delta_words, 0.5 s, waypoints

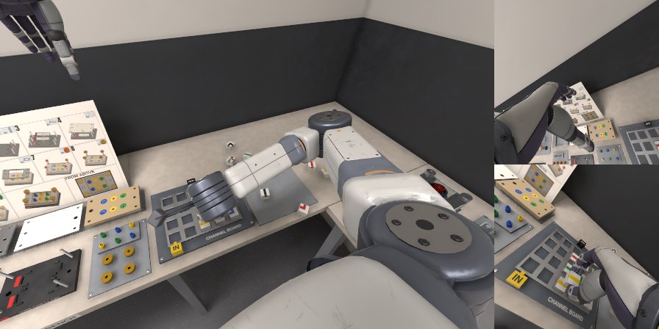R -122 494 299, 0 100 0, -46 0 89, 24, tips 15 26 124, 24 65 125, 6 65 125, -10 41 58, -22 41 52. L -325 135 394, 0 100 0, 61 0 -79, 96, tips 15 12 123, 21 -106 124, 4 -106 125, -13 -107 122, -28 -104 102. Base. Camera 1430, 0 71 70, 100 0 0

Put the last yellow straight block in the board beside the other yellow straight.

R left 41 down 15 near 28 cw 3 close 15t500507498i499496500m501496499r500500500l500500500 L down 1 B500501500
